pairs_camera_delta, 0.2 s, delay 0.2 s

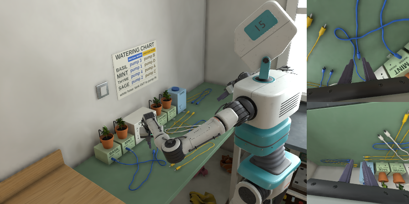R 468 -26 1758, -37 46 81, -78 32 -54, 32. L 2 258 1500, 9 67 74, -100 8 5, 31. Base. Camera 955, -6 -90 -44

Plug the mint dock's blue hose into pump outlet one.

R: position x=+0 y=+0 z=+0 | L: position x=-2 y=+1 z=+2 rotation rx=+2.0 ry=-2.5 rz=+0.2 | base forward=+0 left=+0 turn_left=+0.0
